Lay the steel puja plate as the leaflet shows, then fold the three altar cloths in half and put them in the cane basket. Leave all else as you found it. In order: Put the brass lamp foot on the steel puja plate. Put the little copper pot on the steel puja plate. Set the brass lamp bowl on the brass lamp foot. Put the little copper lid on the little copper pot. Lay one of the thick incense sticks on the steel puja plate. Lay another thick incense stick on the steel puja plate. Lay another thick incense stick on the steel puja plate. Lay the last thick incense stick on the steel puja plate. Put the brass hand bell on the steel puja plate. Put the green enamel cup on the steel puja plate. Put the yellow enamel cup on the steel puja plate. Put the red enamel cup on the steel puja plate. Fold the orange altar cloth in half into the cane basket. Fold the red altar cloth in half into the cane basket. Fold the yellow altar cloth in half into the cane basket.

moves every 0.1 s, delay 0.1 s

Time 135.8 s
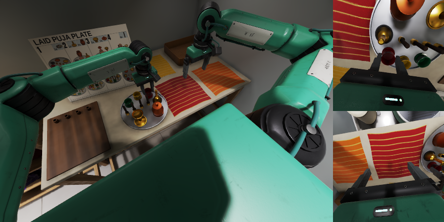C558 R534591365500600500415500447110e623550338 L474616356500600500415500447040e404558295 E468557

L500502498
L500501498
hold
hold
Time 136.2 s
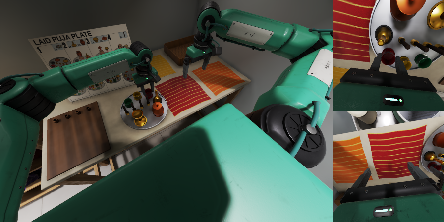C558 R534591365500600500415500447110e623550338 L474617356500600500415500447040e404559295 E468557

L500501499
L499503499
L499503499
L499502499
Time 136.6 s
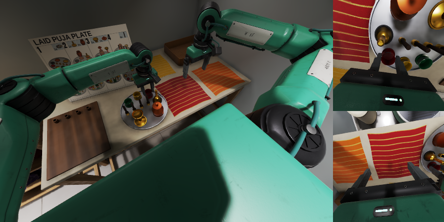C558 R534591365500600500415500447110e623550338 L474618356500600500415500447040e404559295 E468557

L500501499
hold
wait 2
L500500499
L500501499
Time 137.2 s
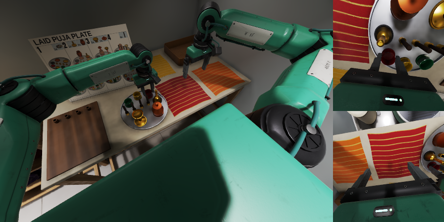C558 R534591365500600500415500447110e623550338 L474619356500600500415500447040e404560295 E468557

L500502498
hold
L499500499
hold
